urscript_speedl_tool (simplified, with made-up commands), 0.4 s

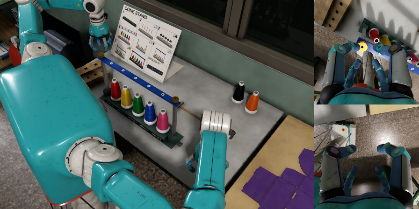R 138 793 482, -1 100 -1, -9 -1 -100, 59, tips 0 -36 123, 36 0 122, 0 36 123, -36 0 123. L -256 803 1130, 1 100 0, 84 -1 54, 40, tips 0 27 123, 27 0 123, 0 -27 123, -26 0 123. Base. Camera 1116, -1 72 69, 100 1 0

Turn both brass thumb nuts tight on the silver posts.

right: speedl(in_tool([0.000, 0.000, 0.000, 0.00, 0.00, 0.00]), a=5)
right: rq_move(136)
right: set_thumb([0.000, 0.000, 0.000])
right: set_index([0.000, 0.000, 0.000])
right: set_middle([0.000, 0.000, 0.000])
right: set_ring([0.000, 0.000, 0.000])
left: speedl(in_tool([0.024, -0.007, 0.012, 0.00, 0.00, -0.01]), a=5)
left: rq_move(173)
left: set_thumb([0.000, 0.000, 0.000])
left: set_index([0.000, 0.000, 0.000])
left: set_middle([0.000, 0.000, 0.000])
left: set_ring([0.000, 0.000, 0.000])
set_base([0.000, 0.000, 0.000])
